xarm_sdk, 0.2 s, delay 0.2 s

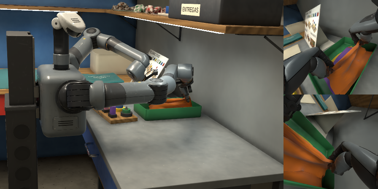R 711 153 82, 36 5 -93, 23 96 14, 0, tips 13 39 122, 24 50 125, 6 58 121, -14 43 56. L 533 168 76, 36 -17 -92, -42 -91 1, 0, tips 12 -45 121, 24 -52 126, 6 -61 121, -14 -43 56. Base. Camera -148 -1466 549, 34 91 -24, 94 -34 5
right.set_servo_cartesian([710.7, 153.4, 81.8, 171.6, 19.5, 163.9])
right.set_gripper_position(0)
right.move_thumb(13.3, 39.4, 121.5)
right.move_index(23.7, 50.3, 124.9)
right.move_middle(5.6, 58.0, 120.8)
right.move_ring(-13.5, 42.6, 56.1)
left.set_servo_cartesian([533.4, 167.6, 76.3, 179.6, -23.2, -24.9])
left.set_gripper_position(0)
left.move_thumb(12.0, -44.5, 121.3)
left.move_index(23.9, -52.5, 125.5)
left.move_middle(5.6, -61.1, 121.0)
left.move_ring(-13.5, -42.6, 56.2)
base.move(0.0, 0.0, 0.0)

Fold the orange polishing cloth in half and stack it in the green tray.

right.set_servo_cartesian([712.1, 166.6, 74.5, 172.6, 19.7, 164.3])
right.move_thumb(20.3, 64.9, 109.8)
right.move_index(21.7, 31.2, 115.9)
right.move_middle(5.6, 54.9, 119.6)
right.move_ring(-13.4, 42.5, 56.2)
left.set_servo_cartesian([534.7, 176.5, 71.3, 177.5, -23.3, -24.4])
left.move_thumb(20.7, -69.9, 108.6)
left.move_index(22.1, -30.8, 115.8)
left.move_middle(5.6, -58.2, 119.8)
left.move_ring(-13.4, -42.1, 56.7)
